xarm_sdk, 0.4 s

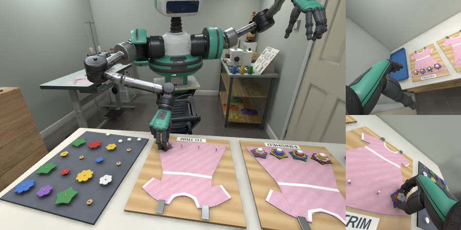R 493 -123 836, 4 -1 -100, 89 -46 4, 21, tips 14 28 124, 24 63 125, 6 64 125, -10 43 56, -22 42 51. L 446 396 1220, 0 0 -100, -100 0 0, 96, tips 15 12 123, 21 -106 124, 4 -106 125, -13 -107 122, -28 -104 102. Base. Camera 1083 -152 1264, -89 10 -45, 13 99 -3
right.set_servo_cartesian([492.8, -122.8, 836.0, 177.9, -0.5, 62.9])
right.set_gripper_position(182)
right.move_thumb(14.5, 27.9, 124.1)
right.move_index(23.8, 63.3, 125.2)
right.move_middle(5.8, 63.6, 125.3)
right.move_ring(-9.9, 42.9, 56.1)
right.move_little(-21.9, 42.2, 51.1)
left.set_servo_cartesian([446.3, 396.0, 1220.5, -179.9, 0.0, -90.1])
left.set_gripper_position(850)
left.move_thumb(15.0, 12.0, 123.1)
left.move_index(21.1, -105.7, 124.2)
left.move_middle(4.0, -106.2, 125.3)
left.move_ring(-12.5, -106.9, 121.5)
left.move_little(-28.2, -104.4, 102.2)
base.move(0.0, 0.0, 0.0)

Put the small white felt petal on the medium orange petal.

right.set_servo_cartesian([492.8, -122.8, 835.7, 177.9, -0.5, 62.9])
right.set_gripper_position(200)
right.move_thumb(14.5, 26.4, 124.3)
right.move_index(23.7, 64.9, 125.3)
right.move_middle(5.8, 65.2, 125.4)
right.move_ring(-10.1, 43.0, 56.0)
right.move_little(-21.4, 41.8, 51.4)
left.set_servo_cartesian([446.3, 395.8, 1220.5, -179.9, 0.0, -90.1])
